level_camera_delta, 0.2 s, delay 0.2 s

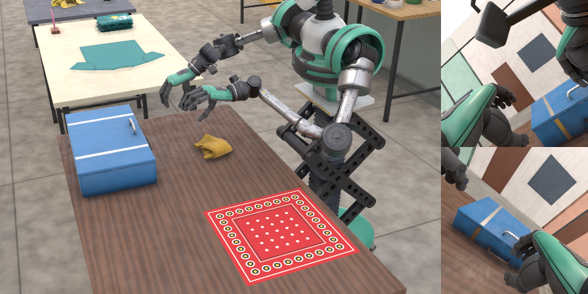R -184 781 1681, -22 97 -7, -92 -23 -33, 34, tips 15 23 124, 21 71 125, 4 71 126, -12 71 122, -28 74 109. L -108 742 1534, -68 70 -24, 65 72 24, 65, tips 15 -7 125, 21 -87 126, 4 -87 125, -12 -87 122, -28 -89 109. Base. Camera 960, -1 50 87, 100 2 0

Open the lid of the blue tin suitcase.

R497502500500500500499t500500500i500500500m500501499r500500500l500500500 L497503499500500500501i500500500m500500500r500500500l500500500 B519500500
